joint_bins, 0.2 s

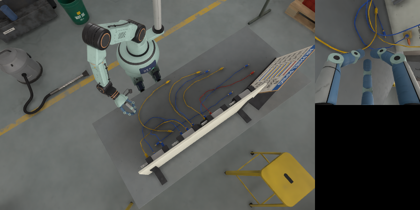R joints 61 40 126 -88 -58 76, 368 -275 941, 78 27 -57, 55 -73 40, 14, tips 0 -15 146, 13 7 146, -13 8 146. Torso joints 313. Base. Camera 844 -285 2083, -35 13 -93, 54 84 -8

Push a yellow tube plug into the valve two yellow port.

132 144 123 130 127 115 26 128 128 128 128 128 128 128 128 128 128 128 128 128
